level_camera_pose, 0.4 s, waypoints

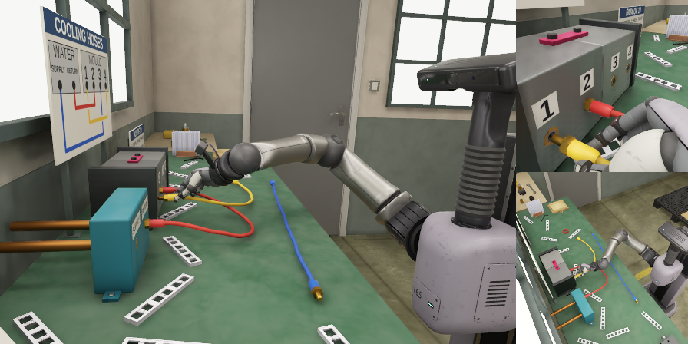R -183 257 812, -71 68 -20, -29 -1 96, 5, tips 14 26 104, 14 49 106, 6 38 53, -9 36 47. Base. Camera 1184, 1 23 97, 100 -4 0
R454564453429568480471499596005t500500500i500500500m500500500r500500500 B500500500

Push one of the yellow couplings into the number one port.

R452564453429568480471499596000t502512496i502487495
